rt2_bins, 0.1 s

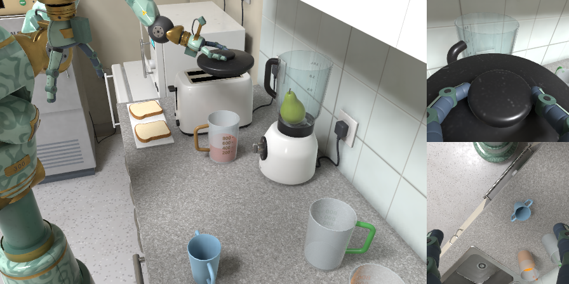R 303 6 479, 0 0 -100, 0 100 0, 83, tips 0 -50 96, 0 49 97. L 318 474 369, 90 31 -31, 33 -94 1, 44, tips 0 29 96, 0 -25 97. Camera 722 -347 720, -39 73 -56, 88 47 0

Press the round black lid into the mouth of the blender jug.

0 128 128 128 128 128 128 0 128 128 128 128 128 128 143 136 138 128 128 128 167 128 128 128 128 128 128
